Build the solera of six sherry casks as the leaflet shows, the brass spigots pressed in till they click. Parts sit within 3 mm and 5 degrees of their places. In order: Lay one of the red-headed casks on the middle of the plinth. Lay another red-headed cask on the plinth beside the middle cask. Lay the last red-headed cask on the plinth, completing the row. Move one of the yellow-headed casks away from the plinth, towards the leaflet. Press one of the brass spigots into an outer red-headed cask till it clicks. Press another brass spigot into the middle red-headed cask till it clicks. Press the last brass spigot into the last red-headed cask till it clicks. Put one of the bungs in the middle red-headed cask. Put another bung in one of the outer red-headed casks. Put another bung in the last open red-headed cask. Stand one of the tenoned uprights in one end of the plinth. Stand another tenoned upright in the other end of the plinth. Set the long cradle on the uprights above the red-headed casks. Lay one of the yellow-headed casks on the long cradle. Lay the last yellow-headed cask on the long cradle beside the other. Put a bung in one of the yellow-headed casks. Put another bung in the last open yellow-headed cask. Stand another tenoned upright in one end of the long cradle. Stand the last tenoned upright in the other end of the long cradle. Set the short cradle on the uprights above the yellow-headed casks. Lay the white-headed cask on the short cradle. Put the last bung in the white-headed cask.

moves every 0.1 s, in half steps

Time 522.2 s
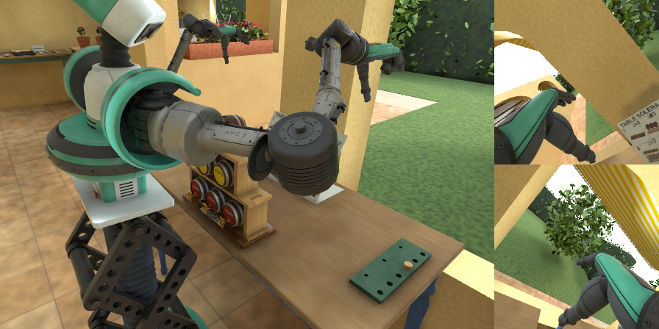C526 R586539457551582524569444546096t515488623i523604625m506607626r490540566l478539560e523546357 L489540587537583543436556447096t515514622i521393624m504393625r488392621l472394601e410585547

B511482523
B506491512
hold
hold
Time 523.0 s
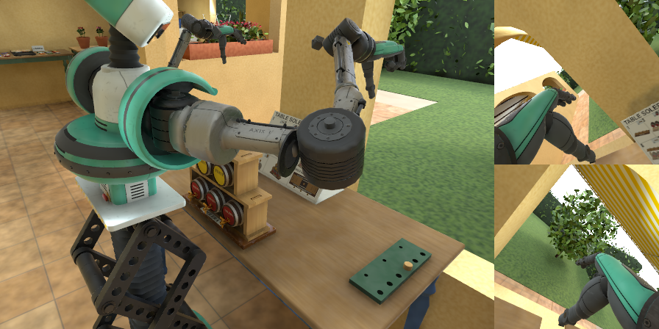C526 R589538462550582526566444549096t515488623i523604625m506607626r490540566l478539560e532546360 L487540588535583544439556444096t515514622i521393624m504393625r488392621l472394601e410585544

hold
hold
hold
R507512499501502502500t500509502i500497501m500496500
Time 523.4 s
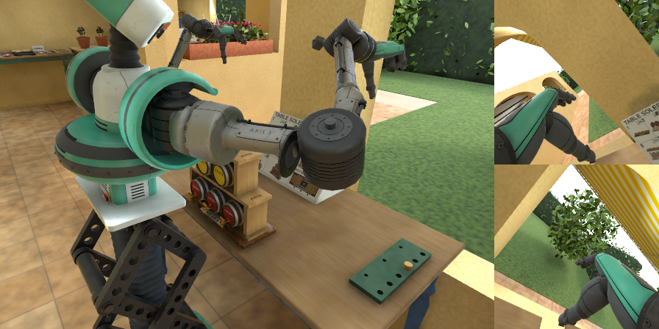C526 R589538462551582526566444549096t515488623i523604625m506607626r490540566l478539560e532546360 L486540588535583544439556444096t515514622i521393624m504393625r488392621l472394601e410585544

R519530497501504504500t500515502i500491501m500491500
R531556490499508508500t500517502i500488501m500488500
R537574485499512511500t500512500i500490499m500489499
R540590476500514513500t500510500i500492499m500489500
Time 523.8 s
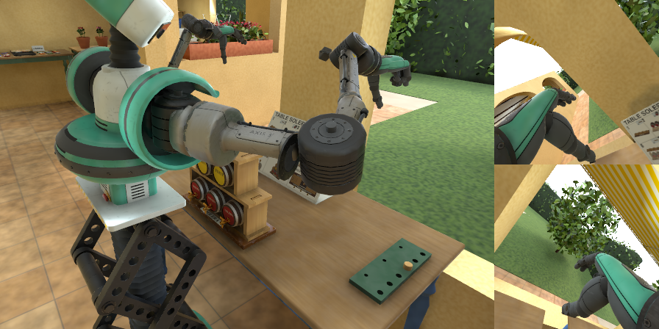C526 R594549460547585524572447545074t515505625i523592626m506595625r490540566l478539560e532548359 L487540588535583544439556444096t515514622i521393624m504393625r488392621l472394601e410585544

R539598472499516514500t500511500i500491500m500488500
R539602469499518514500t500513500i500488500m501488500
R538602470497518515500i500488500m501488500
R537602469497518515500t500502500i500490500m500489500
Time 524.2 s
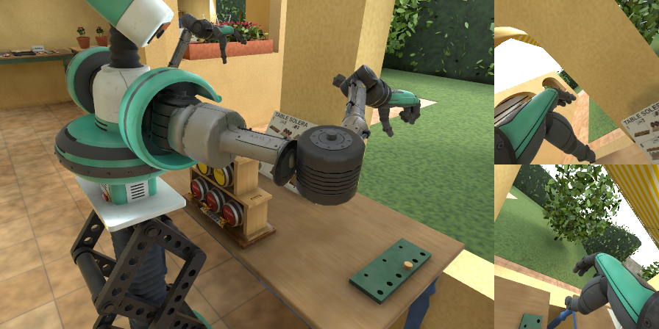C526 R603570454540590518582456536047t515518625i523579625m507580625r490540566l478539560e531552358 L487540588535583544439556444096t515514622i521393624m504393625r488392621l472394601e410585544

R535602470497518515500t500502500i500495500m500495500
R534602469499518514500t500499500i500499500m499500500e504512507
R532602470499518514500t501509498i500497499m500497499r500500499l501501499e506514513
R531602468497520515500t500502500i500499500m500498500r500499500l501500500e506514513
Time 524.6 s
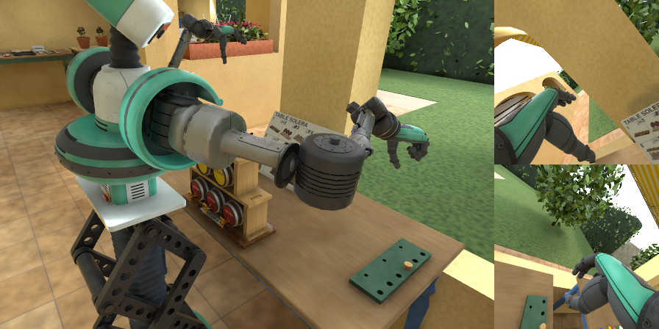C526 R610592448532594512590466526040t515520624i523574625m506575625r490540566l479539560e531555359 L487540588535583544439556444096t515514622i521393624m504393625r488392621l472394601e410585544

R528604468497520515500t500506499i500496499m500496499r500500499l500500499
R529604470497518515500t500497500i501500500m500500501r500500501l500500501
R529604470497518515500t500498500
R527604470497520515500i500502501
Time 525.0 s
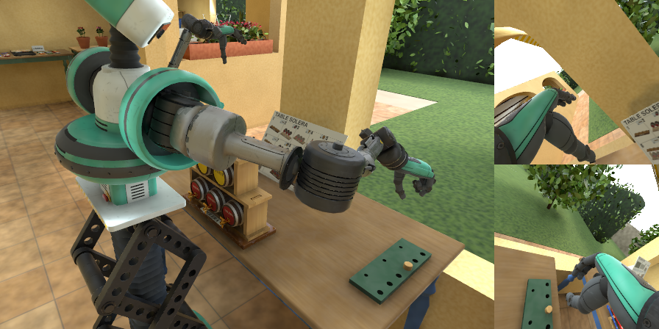C526 R616614442522597507597478514036t515522624i524572625m506573625r490540566l479539560e533560364 L487540588535583544439556444096t515514622i521393624m504393625r488392621l472394601e410585544

R524604469497520515500
R524604469499520514500r500500499
R522606471497520515500
R521606472497518515500
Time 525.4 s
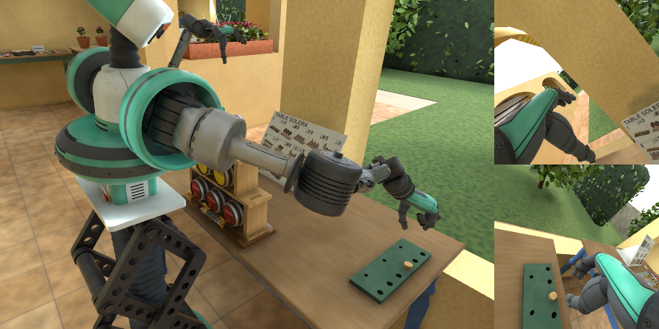C526 R620636435511599503599489500038t515521624i523574626m506573626r490540566l479539560e535567372 L487540588535583544439556444096t515514622i521393624m504393625r488392621l472394601e410585544

R521604475497518515500e504538560
R517592477499516511500e504534560
R511578485498512507500
R505558490498506504500
